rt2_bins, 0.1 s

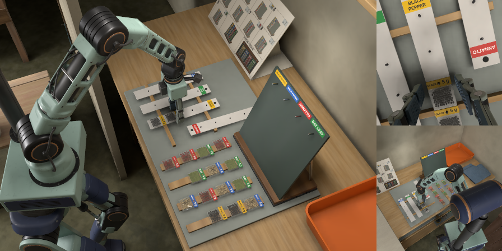R 405 276 51, 0 1 -100, 31 -95 -1, 57. Base. Camera 416 -723 1303, 2 60 -80, 100 -7 -3

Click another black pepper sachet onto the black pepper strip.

0 129 124 136 128 128 128 150 128 128 128
